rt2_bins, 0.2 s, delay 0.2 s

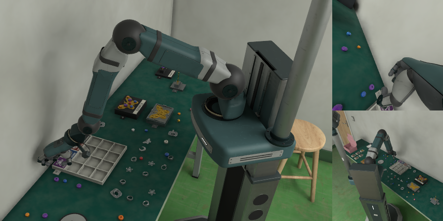R 626 -118 77, 8 -13 -99, 99 -8 9, 23, tips 17 21 106, 17 74 107, 6 43 74. Base. Camera 540 905 1083, -24 -76 -60, -96 26 6

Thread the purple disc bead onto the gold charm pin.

0 129 128 113 127 129 130 195 128 128 128 128 128 128 128 128 128 128 128 128
